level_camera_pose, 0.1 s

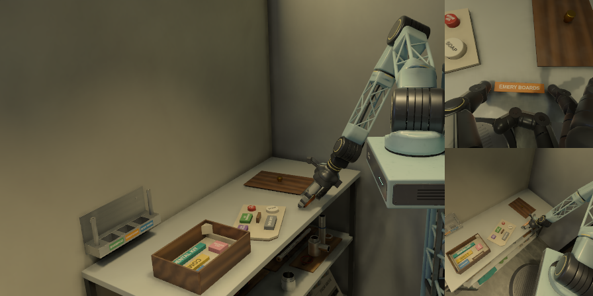R 310 808 1759, -47 82 33, 56 -1 83, 117, tips 0 -69 176, 30 128 154, 0 71 178, -30 -25 119. Camera 838, -2 31 95, 100 6 0
R577702690453582533556499583117t500500500i500500500m500500500r500500500

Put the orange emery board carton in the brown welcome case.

R577702690453582533556499583105t500507500m500494501r500500501
